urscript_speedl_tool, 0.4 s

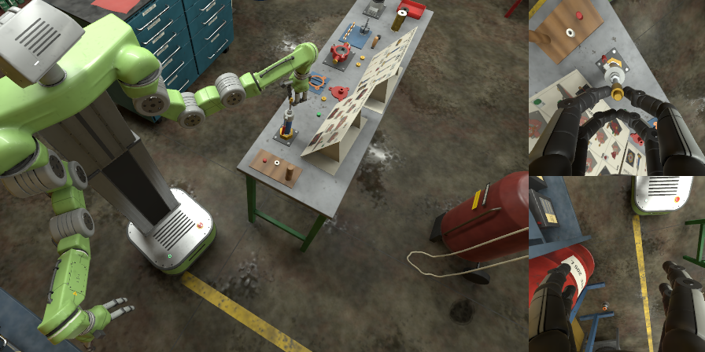R -458 1046 17, 0 100 0, 65 0 76, 126, tips 18 -74 147, 18 74 147, -18 74 147, -18 -74 147. L 168 993 912, -3 100 6, -37 -6 93, 13, tips 18 15 146, 18 -15 146, -18 -6 144, -18 7 144. Base. Camera 1261, 3 88 47, 100 -3 0

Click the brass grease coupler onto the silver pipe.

speedl(in_tool([0.000, 0.000, 0.000, 0.00, 0.00, 0.00]), a=5) # right
rq_move(0) # right
set_thumb([0.000, 0.000, 0.000]) # right
set_index([0.000, 0.000, 0.000]) # right
set_middle([0.000, 0.000, 0.000]) # right
set_ring([0.000, 0.000, 0.000]) # right
speedl(in_tool([0.001, 0.002, -0.047, 0.00, 0.00, 0.00]), a=5) # left
rq_move(217) # left
set_thumb([0.000, 0.011, 0.001]) # left
set_index([0.000, -0.009, 0.002]) # left
set_middle([0.000, -0.010, 0.001]) # left
set_ring([0.000, 0.009, 0.002]) # left
set_base([0.000, 0.000, 0.000])
